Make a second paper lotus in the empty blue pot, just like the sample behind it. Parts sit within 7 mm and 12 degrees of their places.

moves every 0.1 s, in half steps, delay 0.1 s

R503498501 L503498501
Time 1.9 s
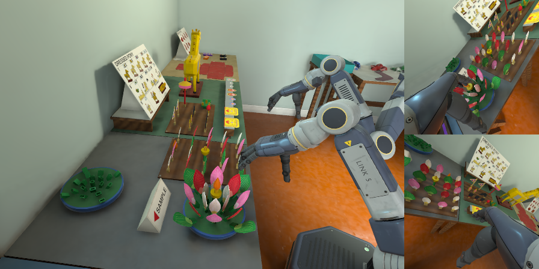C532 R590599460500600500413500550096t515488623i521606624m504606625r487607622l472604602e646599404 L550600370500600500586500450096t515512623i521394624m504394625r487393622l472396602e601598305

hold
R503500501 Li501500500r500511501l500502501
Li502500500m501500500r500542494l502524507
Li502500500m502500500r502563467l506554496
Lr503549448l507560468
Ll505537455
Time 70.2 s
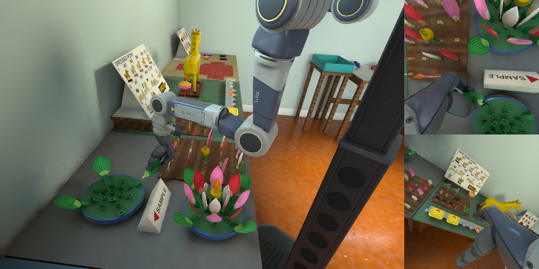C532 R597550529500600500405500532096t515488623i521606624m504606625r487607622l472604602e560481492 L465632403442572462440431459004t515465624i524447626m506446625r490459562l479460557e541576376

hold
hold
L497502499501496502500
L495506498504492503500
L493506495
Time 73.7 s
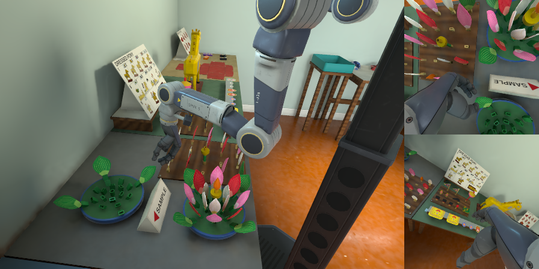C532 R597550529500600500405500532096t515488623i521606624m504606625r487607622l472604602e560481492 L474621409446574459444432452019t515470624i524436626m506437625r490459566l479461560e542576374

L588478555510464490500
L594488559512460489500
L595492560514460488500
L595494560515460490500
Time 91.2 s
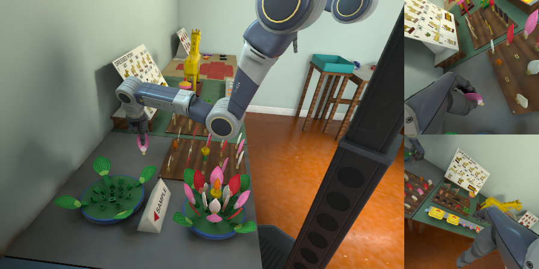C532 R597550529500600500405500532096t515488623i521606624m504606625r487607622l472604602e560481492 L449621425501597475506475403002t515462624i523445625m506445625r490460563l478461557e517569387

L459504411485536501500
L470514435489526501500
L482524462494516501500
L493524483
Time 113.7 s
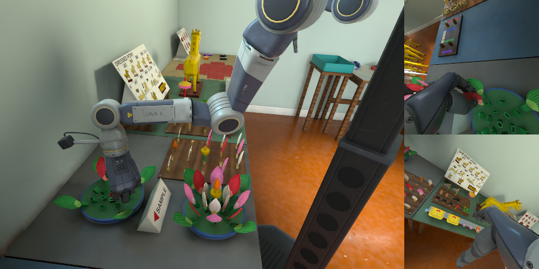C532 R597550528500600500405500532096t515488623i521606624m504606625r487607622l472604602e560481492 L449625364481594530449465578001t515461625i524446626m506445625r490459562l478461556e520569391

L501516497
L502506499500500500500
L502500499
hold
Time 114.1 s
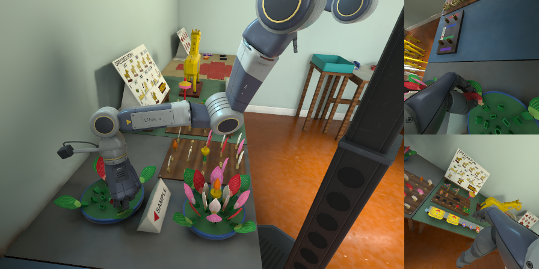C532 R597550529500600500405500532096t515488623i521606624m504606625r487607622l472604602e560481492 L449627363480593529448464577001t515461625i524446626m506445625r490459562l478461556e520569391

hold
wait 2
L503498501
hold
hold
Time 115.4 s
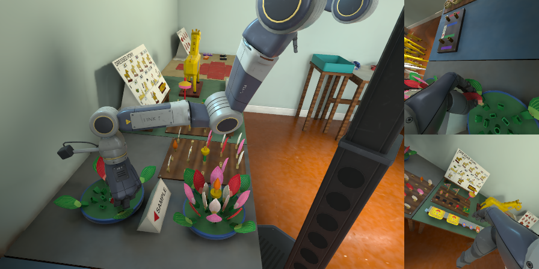C532 R597550528500600500405500532096t515488623i521606624m504606625r487607622l472604602e560481492 L448628365480593529445464575001t515461625i524446626m506445625r490459562l478461556e519569392

L498508505501498502500
L497508504
L498510505
L497512506
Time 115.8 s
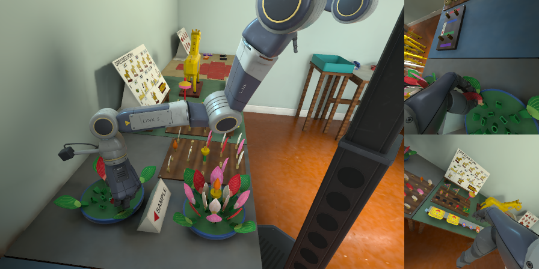C532 R597550528500600500405500532096t515488623i521606624m504606625r487607622l472604602e560481492 L448630366479593530445464575001t515461625i524446626m506445625r490459562l478461556e519569392

L497512504
L499508503
L500504500
hold
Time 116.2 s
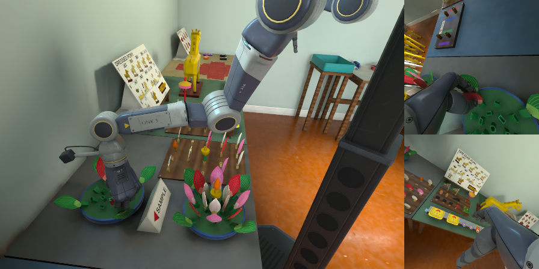C532 R597550529500600500405500532096t515488623i521606624m504606625r487607622l472604602e560481492 L447632367479593530444464575001t515461624i524446626m506445625r490459562l478461556e519568392

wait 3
Lt501497499
Lt500499500i500501500m500501500
Lt500501500i500499500m500499500
Lt500502500i500498500m500498500
Lt500503500i500496500m500496500
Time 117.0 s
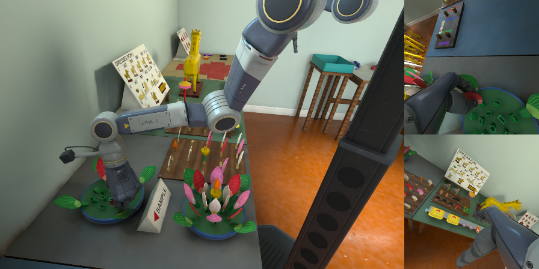C532 R597550528500600500405500532096t515488623i521606624m504606625r487607622l472604602e560481492 L447633367479593530445464575002t515462625i524445626m506444625r490459562l478461556e518568392

Lt500505500i500495500m500495500
Lt500507500i500492500m500493500r500500502l500500502
L502498499m500495500
Lr500500502
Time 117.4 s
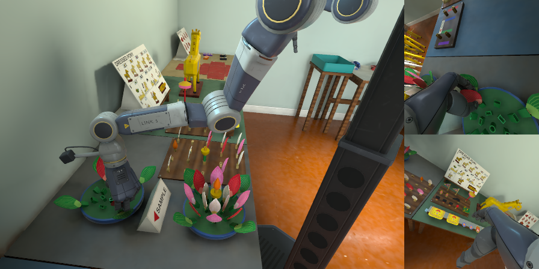C532 R597550528500600500405500532096t515488623i521606624m504606625r487607622l472604602e560481492 L447633367479593530445464575017t515469625i524437626m506437625r490459563l478461557e518568392

Lr500500502l501500502
L502498499i499500499
L503492496r500500502
L507482492
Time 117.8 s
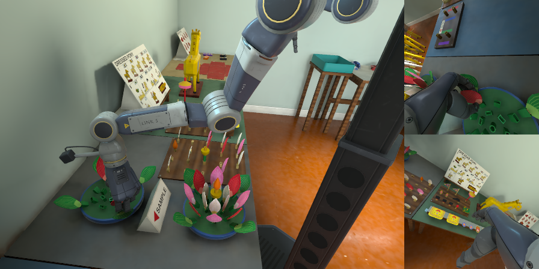C532 R597550528500600500405500532096t515488623i521606624m504606625r487607622l472604602e560481492 L447632367479593530445464575019t515470625i524436625m506436625r490459565l479461559e519568392

L510466485
L513452482
L515444481500502500500
L515440485499506498500
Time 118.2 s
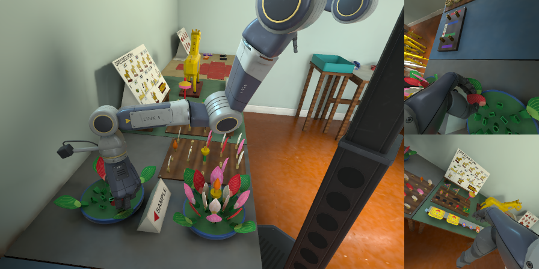C532 R597550528500600500405500532096t515488623i521606624m504606625r487607622l472604602e560481492 L449624364479593530445464575019t515470625i523436625m506436625r490459566l479461559e520569391

L514440504496518497500
L515446524495534498500e517504507
L516466543492550498500e534510500
L519486558488562495500
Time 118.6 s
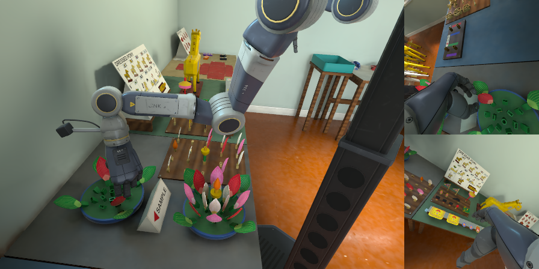C532 R597550528500600500405500532096t515488623i521606624m504606625r487607622l472604602e560481492 L452612366486594530460467585019t515470625i523436625m506436625r490459566l479461559e525571392

L520498568486568496500
L521500573488570499500
L522502576488570502500
L526502579486570503500
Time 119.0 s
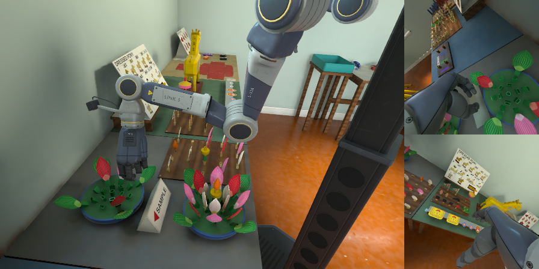C532 R597550529500600500405500532096t515488623i521606624m504606625r487607622l472604602e560481492 L457611382502597523508477597019t515470625i523436625m506436625r490459566l479461559e536574385

L530502586485570506500
L534502593486568508500
L543502597487566509500
L551502600488566511500
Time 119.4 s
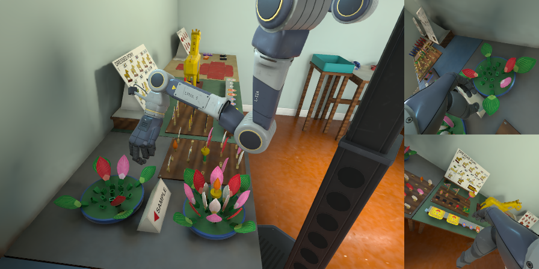C532 R597550529500600500405500532096t515488623i521606624m504606625r487607622l472604602e560481492 L464612401506599509557490581019t515470625i523436625m506436625r490459566l479461559e543576376

L559504602490562512500
L564502600491558514500
L571502596491554514500
L579504589494550514500
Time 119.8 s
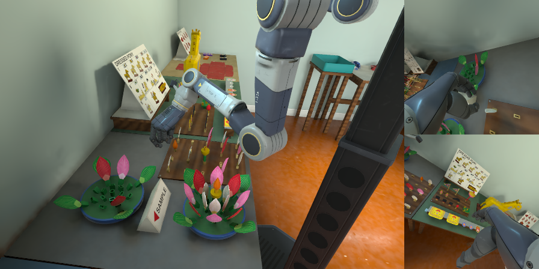C532 R597550529500600500405500532096t515488623i521606624m504606625r487607622l472604602e560481492 L477613423497600499588503547019t515470625i523436625m506436625r490459566l479461559e544576370

L586504581495546516500
L590504577498542517500
L597504568498538517500
L602506559498536517500
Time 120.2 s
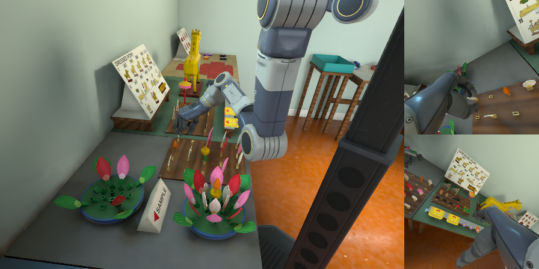C532 R598550529500600500405500532096t515488623i521606624m504606625r487607622l472604602e560481492 L499614443482598498598518510019t515470625i523436625m506436625r490459566l479461559e543576368

L600514547500530516500
L588524533501524515500
L558540519502516508500
L525554509501508502500
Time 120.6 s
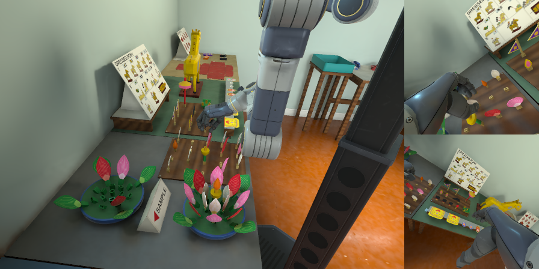C532 R598550529500600500405500532096t515488623i521606624m504606625r487607622l472604602e560481492 L516618451471596502596529493019t515470625i523436625m506436625r490459566l479461559e542576370

L501558502501502497500
L489556501502502495500
L484552500501500493500
L487544498
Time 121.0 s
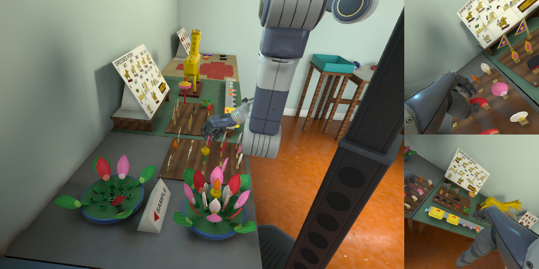C532 R597550529500600500405500532096t515488623i521606624m504606625r487607622l472604602e560481492 L516632452474596503596526491019t515470625i523436625m506436625r490459566l479461559e542576371

L492528498
L496514497
L499506498
hold
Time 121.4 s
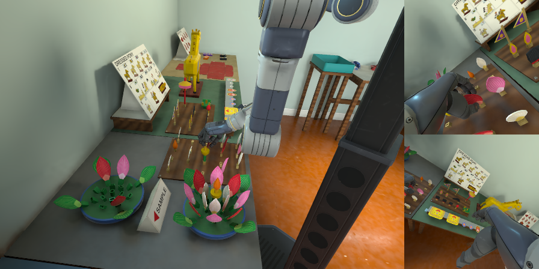C532 R598550529500600500405500532096t515488623i521606624m504606625r487607622l472604602e560481492 L515637452475597503596526491019t515470625i523436625m506436625r490459566l479461559e542576372

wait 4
L500500496
hold
hold
L499498498
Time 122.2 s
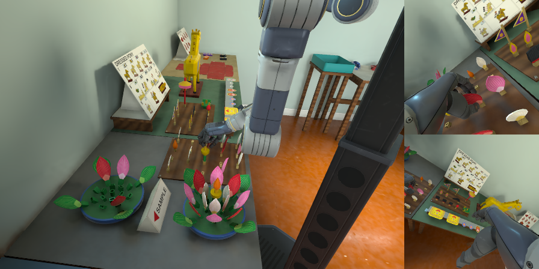C532 R598550529500600500405500532096t515488623i521606624m504606625r487607622l472604602e560481492 L514637452475597503596526491019t515470625i523436625m506436625r490459566l479461559e542576372

hold
Lt500495500i500504500m500505500
hold
Lt500495500i500504500m500505500
Lt500495500i500504500m500505500
Lt500495500i500504500m500505500
